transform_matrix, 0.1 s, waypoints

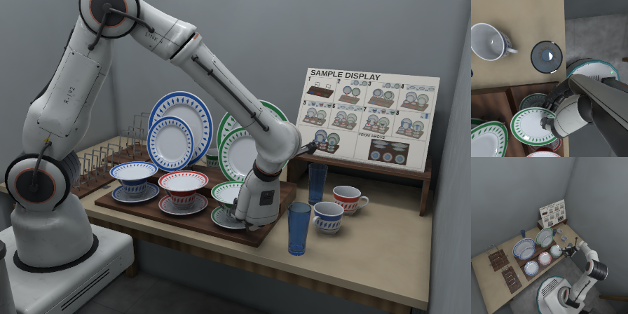R 444 -281 864, 60 68 -41, -32 -27 -91, 21, tips 21 46 176, 35 88 178, 8 88 178, -14 58 87, -31 56 79. Base. Camera -469 -672 1367, 85 40 -35, 43 -90 1
matrix: 0.730 -0.322 0.602 0.444 -0.681 -0.267 0.682 -0.281 -0.059 -0.908 -0.414 0.864; gripper: 0.021; thumb: 0.021 0.046 0.176; index: 0.035 0.088 0.178; middle: 0.008 0.088 0.178; ring: -0.014 0.058 0.087; little: -0.031 0.056 0.079
base: 0.000 0.000 0.000

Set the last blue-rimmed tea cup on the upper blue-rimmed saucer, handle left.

gripper: 0.020; thumb: 0.021 0.045 0.176; index: 0.035 0.088 0.177; middle: 0.009 0.088 0.178; ring: -0.014 0.057 0.094; little: -0.030 0.055 0.083
